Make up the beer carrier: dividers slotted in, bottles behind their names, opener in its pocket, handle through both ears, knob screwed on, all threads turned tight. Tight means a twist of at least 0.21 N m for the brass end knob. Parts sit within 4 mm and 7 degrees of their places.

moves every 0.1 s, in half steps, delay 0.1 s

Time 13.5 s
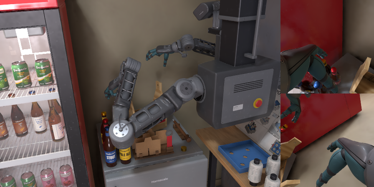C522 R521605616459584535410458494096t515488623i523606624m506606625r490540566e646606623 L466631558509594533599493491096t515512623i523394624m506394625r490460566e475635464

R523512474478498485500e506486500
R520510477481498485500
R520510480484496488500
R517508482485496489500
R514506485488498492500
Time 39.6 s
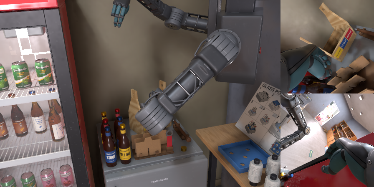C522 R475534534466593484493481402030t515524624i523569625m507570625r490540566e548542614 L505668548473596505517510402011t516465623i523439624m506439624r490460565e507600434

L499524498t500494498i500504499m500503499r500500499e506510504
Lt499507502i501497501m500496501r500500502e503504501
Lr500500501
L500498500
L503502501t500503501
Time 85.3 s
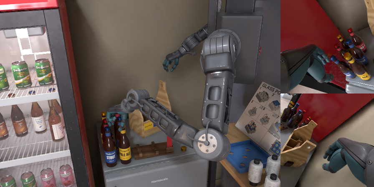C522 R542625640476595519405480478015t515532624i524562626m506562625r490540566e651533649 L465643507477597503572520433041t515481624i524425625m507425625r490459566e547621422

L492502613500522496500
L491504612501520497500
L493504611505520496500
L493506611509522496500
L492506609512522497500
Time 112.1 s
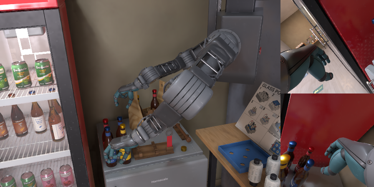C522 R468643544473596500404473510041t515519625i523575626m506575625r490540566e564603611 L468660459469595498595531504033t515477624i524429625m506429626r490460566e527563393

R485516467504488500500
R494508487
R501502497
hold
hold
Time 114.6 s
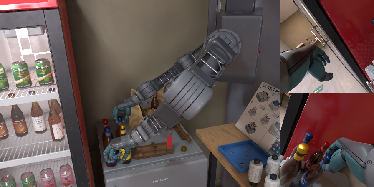C522 R465659539472596501404472502018t514528625i524561626m506562625r490541561e564607606 L468660459469595498595531504033t515477624i524429625m506429626r490460566e527564393

R498476501t503517495i498490497
R498462501501498502500t503519494i498489496m500493497r500501497
R498456501t503521493m500492496
R499448498t503522493i498488496r500501498
R499446498
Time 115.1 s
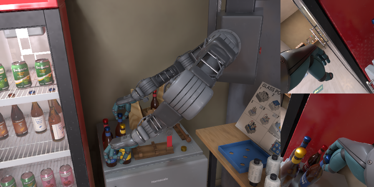C522 R465652539472596501404472501018t515528625i524560626m507561625r490542557e563605608 L468660459469595499595531504033t515477624i524429625m506429626r490460566e527563393

R499446498r500501499e489480509
R498448501e489478509
R498448501e489480509
R500448500e491484509
R500448500e490484507
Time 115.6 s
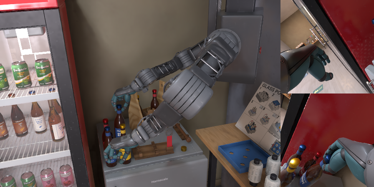C522 R465639539472596501404472501018t515528625i524560626m507561625r490543556e561600610 L468660459469595498595531504033t515477624i524429625m506429626r490460566e527564393

R500446500e490482507
R499446503e490480507
R502446504500502500500e491480509
R508442507e493480510
R515440513502504499500e496480515
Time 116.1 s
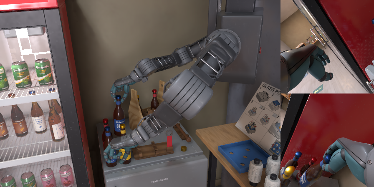C522 R466626539472596501404472502018t514528625i524560626m507561625r490543556e559596612 L468660459469595498595531504033t515477624i524429625m506429626r490460566e527563393

R526438523503506497500e501480522
R536438532503508497500e504480529
R547436542503510497500e513480538
R558438551504512494500e516480541
R567440557506514493500e520480546
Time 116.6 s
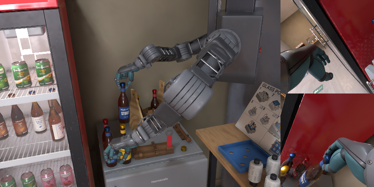C522 R475610548474596505404474508018t515528625i524560626m507561625r490543556e561591620 L468660459469595499595531504033t515477624i524429625m506429626r490460566e527563393

R572444562506514493500e523478547
R575446565506516493500
R574446568506516493500
R573452570506516493500
R570460572505518491500t504522493i497488496m499493498
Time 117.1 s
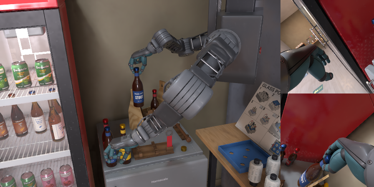C522 R495596564480597512404478519018t515528625i524560626m507561625r490543556e569586632 L468660459469595499595531504033t515477624i524429625m506429626r490460566e527563393

R560472576503520492500e541486543
R550486578502522495500e549488546
R537508582499524498500e558498542
R521528581497524499500e565508537
R503550580496524500500e566512530
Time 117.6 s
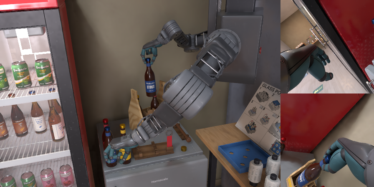C522 R508594585487598515409482537018t516528625i523560626m506561626r490543556e583585642 L468660459469595499595531504033t515477624i524429625m506429626r490460566e527563393

R491562577496524502500e561514523
R481572570495524504500e550516515
R476572563495522504500
R477566556495520504500
R480556548495516504500t501522493i498487495
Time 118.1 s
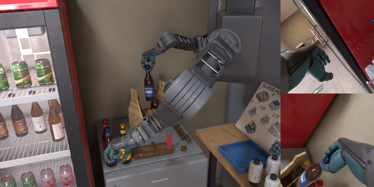C522 R505612603488598514419482556018t516528625i523560626m506561626r490543556e596590646 L468660459469595498595531504033t515477624i524429625m506429626r490460566e527563393

R483544536497512503500
R487530525497508503500
R491516515499506503500
R498506510
R499500503
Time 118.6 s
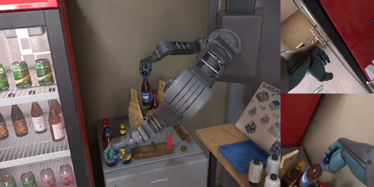C522 R501621611486598512424482563017t514528625i524560626m506561626r490543556e598592646 L468660459469595498595531504033t515477624i524429625m506429626r490460566e527563393

hold
R498496501498500501500
hold
hold
R500500500
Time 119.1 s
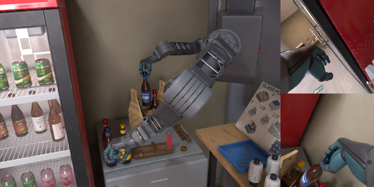C522 R501622611486598512425482563017t514528625i524560626m506561626r490543556e599592646 L468660459469595498595531504033t515477624i524429625m506429626r490460566e527563393

R500502500
R500510500
R500516500501500502500
R500526500502500504500
R502536499
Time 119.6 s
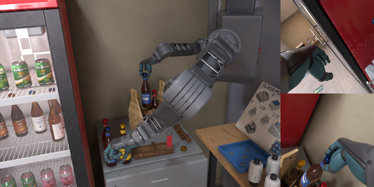C522 R501624611485598512425481563017t514528625i524560626m506561626r490543556e599593646 L468660459469595498595531504033t515477624i524429625m506429626r490460566e527563393

R500548500501500502500
R500556500e508512494
R500562500e507514492
R500566500e507516490
R502566499e506520489
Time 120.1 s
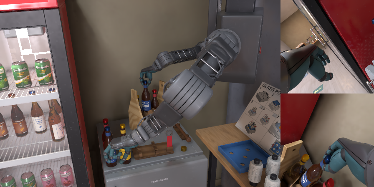C522 R501640611484598513425480563017t514528625i524560626m506561626r490543556e602598643 L468660459469595498595531504033t515477624i524429625m506429626r490460566e527563393

R500560500e504518489
R500548500e503514492
R500536500e501510493
R500520500t504522493i498487495
R500510500
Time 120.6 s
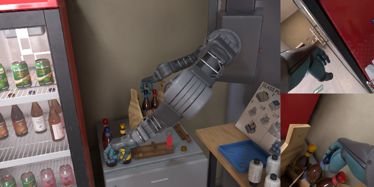C522 R501654611484598513425480563017t514528625i524560626m506561626r490543556e603601641 L468660459469595498595531504033t515477624i524429625m506429626r490460566e527563393

hold
R498498501
hold
hold
hold
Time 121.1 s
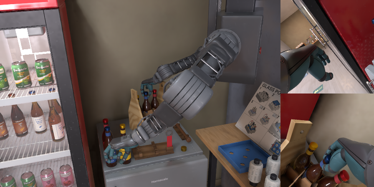C522 R501655611484598513425480563017t514528625i524559626m506561625r490543556e603602641 L468660459469595498595531504033t515477624i524429625m506429626r490460566e527563393

hold
hold
R499494503
hold
hold
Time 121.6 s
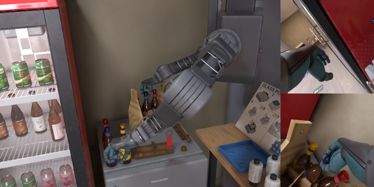C522 R501654611484598513425480563017t514528625i524559626m506561626r490543556e603601641 L468660459469595498595531504033t515477624i524429625m506429626r490460566e527563393

hold
R500498500
R500500500
R500502500
R500502500
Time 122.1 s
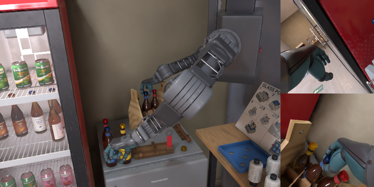C522 R501655611484598513425480563017t514528625i524559626m506561626r490543556e603601641 L468660459469595498595531504033t515477624i524429625m506429626r490460566e527563393

R501502502
R501504502t503517495i498490496m500495498
R501504502t501506499i499497499m500498499
R500504500t500499500i500501500m500501500
Rt500497500i500503500m500503500
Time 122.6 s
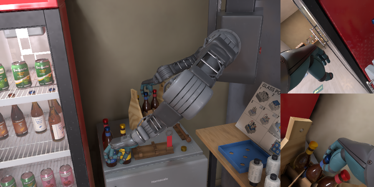C522 R501656611484598513425479563019t515527625i524560626m506561626r490543556e604602641 L468660459469595498595531504033t515477624i524429625m506429626r490460566e527563393

Rt500495500i500505500m500505500
Rt500492500i500511500m500510500r500498504
Rt500496500i499509500m500507500r500497506
Rt500500499i499505500r500497507
Rr500499506
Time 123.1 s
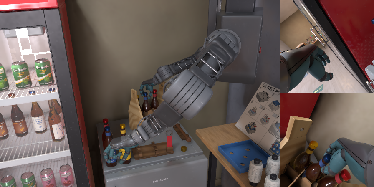C522 R501656611484598513425480563036t514520625i524571626m506571626r490540560e604602641 L468660459469595498595531504033t515477624i524429625m506429626r490460566e527563393

Ri500499500
hold
Rr500501501
R501500497
Rr500500501
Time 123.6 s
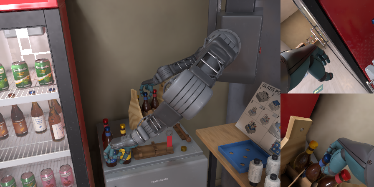C522 R501656611484598513425480563034t515522624i524571626m506571626r490540565e604602641 L468660459469595498595531504033t515477624i524429625m506429626r490460566e527563393

hold
hold
R500482500 L493492523502508499500t500504500i500496500m500496500
R500464500 L487484550502516499500
R499452503 L480476577502526499500
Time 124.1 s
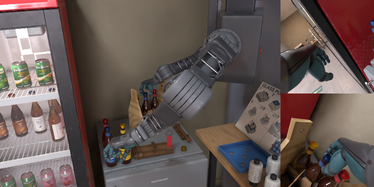C522 R501653611484598512425480563034t515522624i524571626m506571626r490540566e604601641 L466658464469595501595531499039t515480624i524426625m506426626r490460566e526564394

R496450502 L476472592503532501500
R489448494502494499500e487480510 L473468600503534501500
R476444486504486500500 L471466605503536501500
R459438477506476499500 L471466605503536501500
R442436464506468499500 L472466604503536501500e462514532
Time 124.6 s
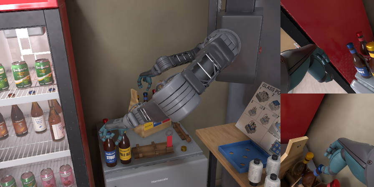C522 R497639608483598514420478555034t515522624i524571626m506571626r490540566e599597643 L460650490470595512590532471041t515481624i524425625m506425626r490460566e519569400

R433432458506464499500 L470466603503534501500e456512539
R431432459506462499500 L469468606503532501500e454514545
R434432461507462501500 L471476607500526500500e448518556
R438436464507462501500 L470484608499518498500
R446446467507462501500 L469494606497510497500
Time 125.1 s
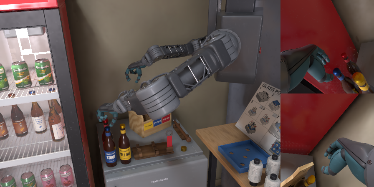C522 R479621598479597514406476524034t515522624i524571626m506571626r490540566e586591641 L453643518474595519580532449041t515481624i524425625m506425626r490460566e506573413

R452454471506460499500 L471502601496502495500
R463466477506460499500 L480508582494498496500
R470472483507462501500e487470506 L484508558494494496500
R478482486505462502500 L493506527
R480486489504462500500
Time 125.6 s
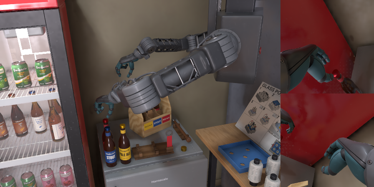C522 R470613592475596512403476492034t515522624i524571626m506571626r490540566e580585641 L448644536477596515581527448041t515481624i524425625m506425626r490460566e498577429

R482490490504462500500
R482488489504462500500
R482486490506462499500 L500500500
R482486490506460499500
R481486491505460502500
